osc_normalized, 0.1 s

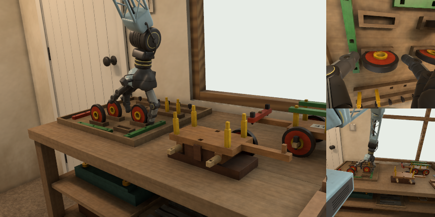R 725 19 879, -5 21 -98, -16 96 21, 98, tips 0 -62 176, 30 125 157, 0 59 178, -30 125 157. Camera 123 -890 1181, 60 76 -26, 77 -63 -6

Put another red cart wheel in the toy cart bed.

[0.000, 0.000, 0.000, 0.000, 0.000, 0.000, -0.27, 0.000, 0.008, -0.003, 0.000, 0.000, 0.000, 0.000, -0.015, 0.001, 0.000, 0.000, 0.000]
